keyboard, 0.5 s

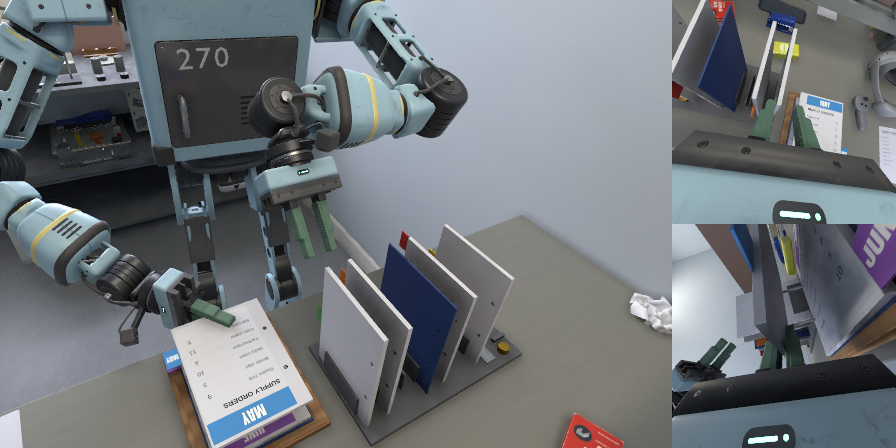R -145 569 461, 93 4 -37, -3 100 5, 7. L 1 398 467, 34 74 -58, -84 -3 -54, 26. Base. Camera 1385, 4 61 80, 100 -7 0

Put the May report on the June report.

R> f21 s1 x7 L> d8 f4 s4 k1 e1 l2
